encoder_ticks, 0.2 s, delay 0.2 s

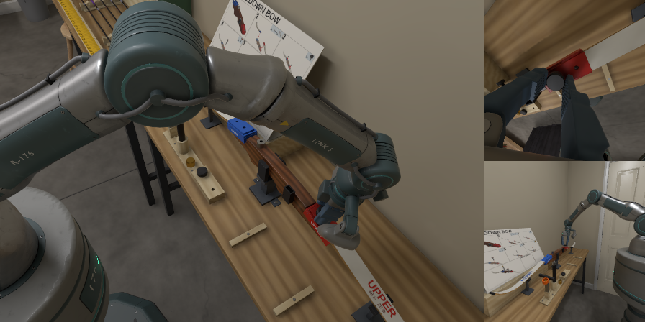R joints 5 53 76 13 56 -166, 680 -14 165, -7 20 -98, -46 -87 -15, 30. Torso joints 258. Base. Camera 389 -381 843, 17 63 -76, 97 -23 3
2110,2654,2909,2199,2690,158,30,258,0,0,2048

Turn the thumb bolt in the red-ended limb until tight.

2104,2641,2933,2205,2677,587,20,258,0,0,2048
